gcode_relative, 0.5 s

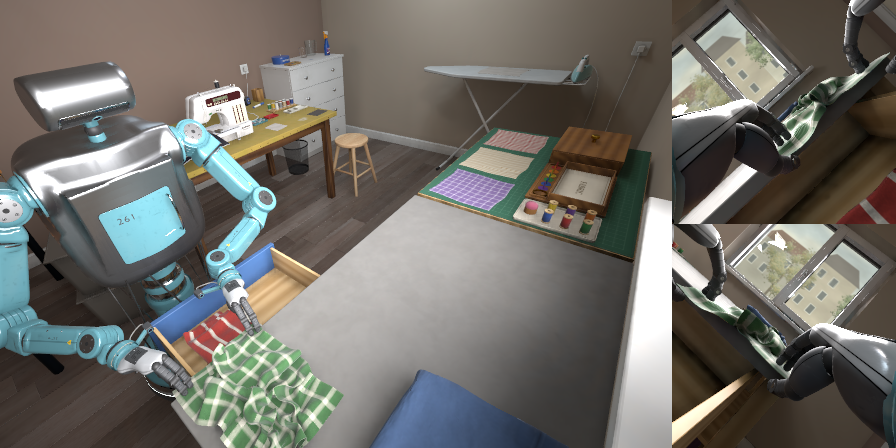R 575 -184 779, 65 17 -74, 72 18 67, 26, tips 16 28 125, 21 68 126, 4 69 126. L 578 6 777, 65 -16 -74, -72 18 -67, 28, tips 15 -28 124, 21 -70 126, 4 -71 126. Base. Camera 1112 -224 1461, -54 61 -58, 78 63 -7

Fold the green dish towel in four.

T1 G91 G1 X0.1 Y0.4 Z3.4 A0.0 B0.0 C0.0 S15.2
T1 M100 (thumb) -0.7 3.0 0.0
T1 M100 (index) 0.1 0.9 0.1
T1 M100 (middle) -0.1 -3.2 -0.6
T2 G91 G1 X0.1 Y-0.3 Z2.5 A0.0 B0.0 C0.0 S3.2
T2 M100 (thumb) 0.0 -3.7 0.2
T2 M100 (index) 0.1 5.3 -0.6
T2 M100 (middle) 0.9 6.1 -0.6
